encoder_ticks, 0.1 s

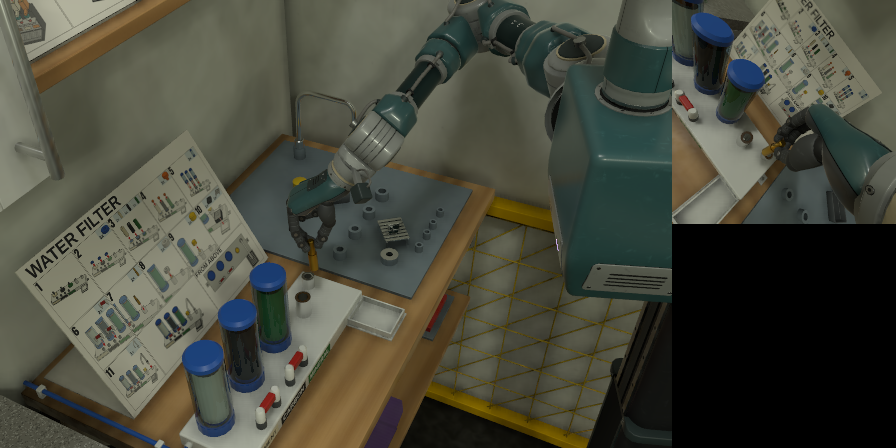R joints 69 71 -97 128 31 -57 73, 448 -200 160, -1 1 -100, 100 8 -1, 0, tips 15 38 124, 25 57 126, 6 48 125, -10 43 56, -22 42 51. Torso joints 852. Base. Camera 282 708 962, 10 -76 -64, -99 -12 -2
2836,2852,941,3508,2398,1396,2875,0,15,38,124,25,57,126,6,48,125,-10,43,56,-22,42,51,852,0,0,2048

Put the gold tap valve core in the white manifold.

2834,2790,950,3492,2400,1388,2857,0,18,46,122,22,48,123,6,49,125,-10,43,56,-21,41,51,852,0,0,2048
